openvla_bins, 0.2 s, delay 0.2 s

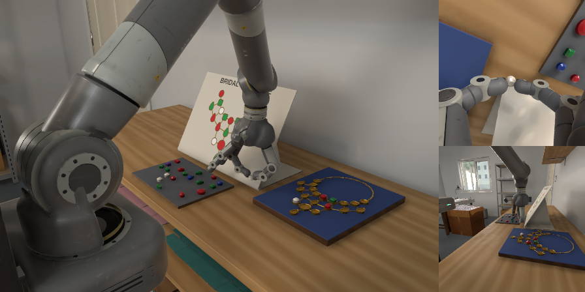R 88 84 1085, -3 92 40, -85 -23 48, 8, tips 0 -18 158, 30 114 165, 0 13 160, -30 114 165. Camera 1324, -3 -93 -36

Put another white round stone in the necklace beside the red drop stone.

159 140 100 128 125 129 8 128 128 128 128 128 128 128 128 128 128 128 128
